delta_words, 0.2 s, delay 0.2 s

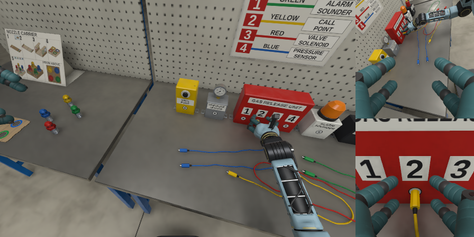R 377 521 450, 22 35 91, 97 0 -24, 40, tips 19 -29 131, 19 27 132, -19 31 131, -19 -31 131. L -307 178 208, 87 46 18, 1 36 -93, 51, tips 19 33 131, 19 -33 131, -19 -33 131, -19 33 131. Base. Head 0 48. Camera 1457, 0 74 67, 100 0 0

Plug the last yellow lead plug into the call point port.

R left 22 up 32 near 40 tipnear 10 ccw 12 open 10t500496500i500506500m500503500r500497499 L right 0 tipaway 0 open 1t500500500i500500500m500500500r500500500
